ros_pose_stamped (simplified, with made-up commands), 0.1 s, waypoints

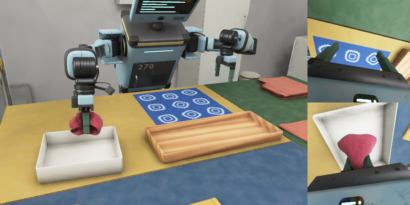R 714 -467 100, 22 -7 -97, 97 -7 22, 20. L 420 275 128, 0 0 -100, 100 0 0, 110. Base. Camera 1536 -532 546, -86 32 -40, 34 94 2
right_pose: {position: {x: 0.7144, y: -0.4668, z: 0.1005}, orientation: {x: 0.728, y: 0.676, z: 0.058, w: 0.099}}
right_gripper: {position: 0.0204}
left_pose: {position: {x: 0.4197, y: 0.2754, z: 0.1276}, orientation: {x: 0.706, y: 0.709, z: 0.001, w: 0.001}}
left_gripper: {position: 0.1098}
base: {forward: 0.0000, left: 0.0000, turn_left: 0.000}

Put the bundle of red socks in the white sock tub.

right_pose: {position: {x: 0.7238, y: -0.4750, z: 0.0724}, orientation: {x: 0.715, y: 0.690, z: 0.055, w: 0.097}}
right_gripper: {position: 0.0172}
left_pose: {position: {x: 0.4201, y: 0.2750, z: 0.1276}, orientation: {x: 0.706, y: 0.709, z: 0.001, w: 0.001}}
base: {forward: -0.0002, left: -0.0004, turn_left: -0.001}
